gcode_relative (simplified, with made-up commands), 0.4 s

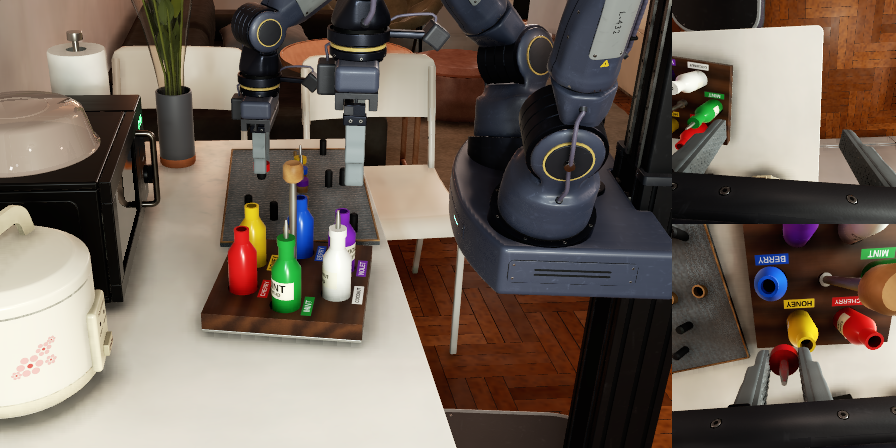R 503 21 949, 0 0 -100, 3 100 0, 26. L 349 383 1110, 0 0 -100, 0 100 0, 110. Base. Camera 348 1308 1474, 2 -90 -44, -100 -3 2

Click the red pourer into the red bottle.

T1 G91 G1 X15.9 Y84.5 Z3.4 A-0.4 B0.1 C-2.2 S0.0
